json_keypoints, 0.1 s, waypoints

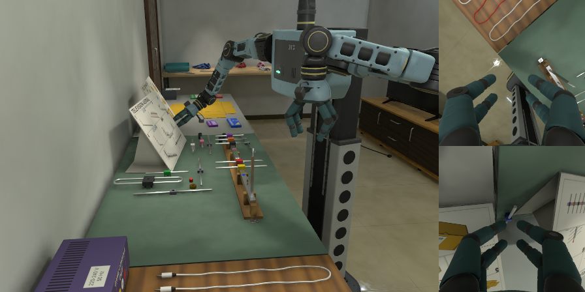R 368 -661 78, 84 5 -54, 7 98 20, 16, tips 19 -16 131, 19 16 131, -19 16 131, -19 -16 131. L 295 405 314, -1 0 -100, 56 -83 -1, 50, tips 19 33 131, 19 -33 131, -19 -33 131, -19 33 131. Base. Camera 817 1126 579, -34 -88 -33, -93 36 -1
{"right": {"points": [266.6, -666.8, 142.6, 366.6, -678.0, 74.8, 369.0, -643.3, 81.9], "thumb": [18.6, -16.2, 131.0], "index": [18.6, 15.5, 131.1], "middle": [-18.6, 15.5, 131.1], "ring": [-18.6, -15.6, 131.1]}, "left": {"points": [296.5, 404.7, 433.8, 314.3, 376.0, 313.5, 275.4, 434.0, 314.2], "thumb": [18.6, 33.1, 130.8], "index": [18.6, -32.9, 130.8], "middle": [-18.6, -32.8, 131.1], "ring": [-18.6, 32.8, 130.9]}, "base": [0.0, 0.0, 0.000]}

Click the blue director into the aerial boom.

{"right": {"points": [272.0, -662.3, 134.1, 371.8, -675.6, 66.4, 374.9, -641.1, 73.4], "thumb": [18.6, -15.5, 130.9], "index": [18.6, 15.8, 131.2], "middle": [-18.6, 15.8, 131.2], "ring": [-18.6, -15.9, 131.2]}, "left": {"points": [295.5, 407.5, 433.5, 313.5, 379.2, 312.9, 274.0, 437.8, 314.0], "thumb": [18.6, 33.7, 130.9], "index": [18.6, -33.7, 130.4], "middle": [-18.6, -32.4, 130.9], "ring": [-18.6, 32.4, 131.0]}, "base": [-0.1, -0.1, 0.000]}
